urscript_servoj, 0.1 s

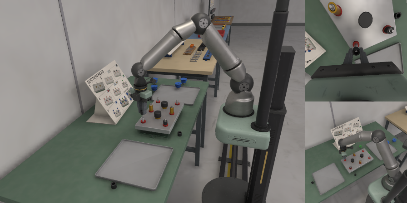R joints -14 31 17 98 -11 52 -32, 509 242 128, 0 0 -100, -93 37 0, 20. Torso joints 523. Base. Camera 60 1218 700, 33 -84 -44, -94 -35 -5
servoj([-0.2501, 0.5367, 0.3035, 1.7181, -0.1976, 0.9157, -0.5581])
rq_move(208)
set_torso([0.523])
set_base([0.000, 0.000, 0.0000])

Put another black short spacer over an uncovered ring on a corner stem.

servoj([-0.2553, 0.5616, 0.2965, 1.7271, -0.2073, 0.8811, -0.5516])
rq_move(255)
set_base([0.000, 0.000, 0.0003])
